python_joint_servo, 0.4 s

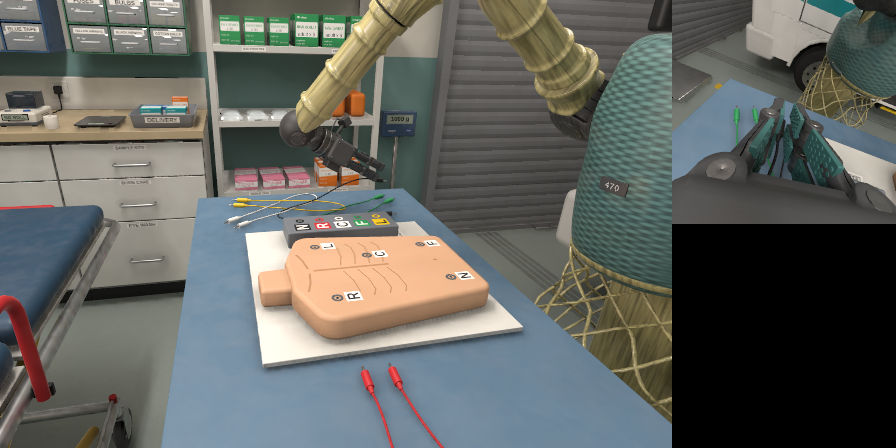R joints 128 -7 -27 99 2 -91 -29, 548 -396 120, -87 -1 -48, -2 100 1, 11. Torso joints 563. Base. Camera 1009 590 435, -32 -86 -40, -94 33 3
arm.servo_j([2.228, -0.124, -0.467, 1.736, 0.031, -1.591, -0.499])
arm.gripper.move(0.011)
torso.move(0.563)
base.move(0.000, 0.000, 0.000)

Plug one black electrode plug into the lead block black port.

arm.servo_j([2.508, -0.186, -0.374, 1.847, -0.062, -1.292, -0.685])
arm.gripper.move(0.000)
